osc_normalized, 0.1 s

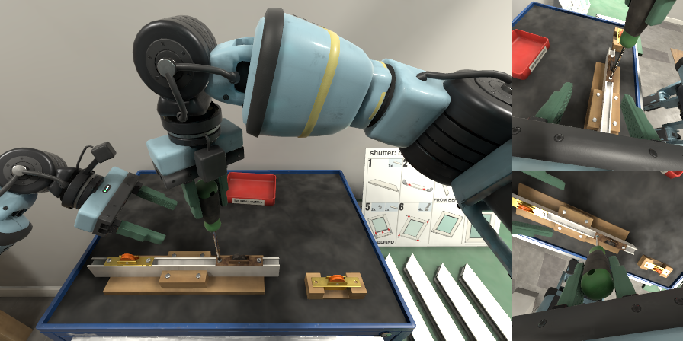R 372 74 220, -1 -1 -100, 59 -81 0, 33. L 404 174 142, 1 -83 -56, -100 0 -2, 70. Base. Head 0 38. Camera 119 0 481, 79 0 -61, 0 -100 0

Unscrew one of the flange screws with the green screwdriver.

[0.004, 0.004, 0.001, 0.001, 0.009, 0.355, 0.97, 0.000, 0.000, 0.000, 0.000, 0.000, 0.000, -0.27, 0.000, 0.000, 0.000, 0.000, 0.000]
